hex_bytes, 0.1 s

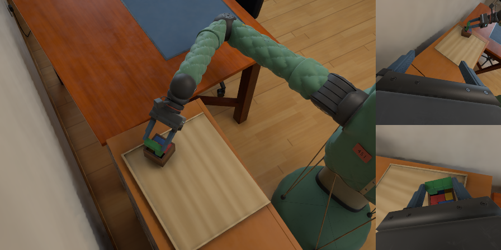R -108 1105 580, -45 57 -69, -84 0 55, 64. L 208 905 118, -72 57 39, 48 2 88, 110. Camera 1216, 0 86 51, 100 0 0

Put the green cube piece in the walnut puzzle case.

7F58008067F27F47EC80D800800800800800800000
